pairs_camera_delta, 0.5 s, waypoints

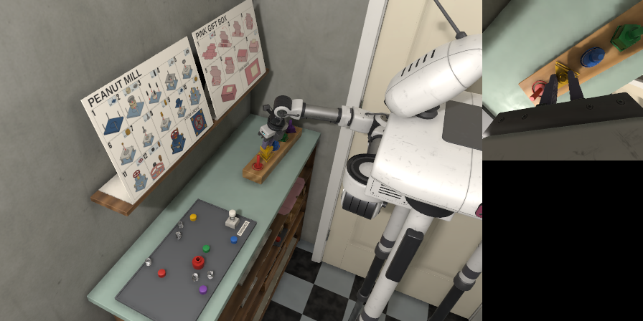R 107 -65 1501, -20 58 79, 78 -40 49, 21. Base. Camera 1015, 1 -77 -64

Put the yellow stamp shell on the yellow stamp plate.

position x=+0 y=+18 z=+15 rotation rx=+0.1 ry=+0.0 rz=+0.0 grip=-21 | base forward=+0 left=+0 turn_left=+0.0
